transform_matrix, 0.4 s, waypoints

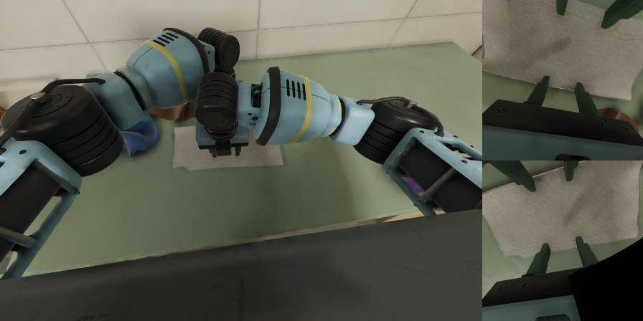R 489 -11 846, 19 -2 -98, -6 -100 1, 50. L 601 -21 840, -7 0 -100, 5 100 -1, 50. Base. Head -8 58. Camera 188 -10 1280, 52 -7 -85, -14 -99 0
right matrix: 0.981 -0.061 0.185 0.489 -0.058 -0.998 -0.021 -0.011 0.186 0.010 -0.982 0.846; gripper: 0.050
left matrix: -0.996 0.050 -0.067 0.601 0.050 0.999 -0.003 -0.021 0.067 -0.006 -0.998 0.840; gripper: 0.050
base: 0.000 0.000 0.000
head: -0.140 1.014

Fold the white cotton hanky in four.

right matrix: 0.981 -0.058 0.186 0.488 -0.055 -0.998 -0.020 -0.010 0.187 0.009 -0.982 0.843
left matrix: -0.997 0.049 -0.064 0.600 0.049 0.999 -0.003 -0.021 0.063 -0.007 -0.998 0.837
base: 0.000 -0.001 0.000
head: -0.139 1.012
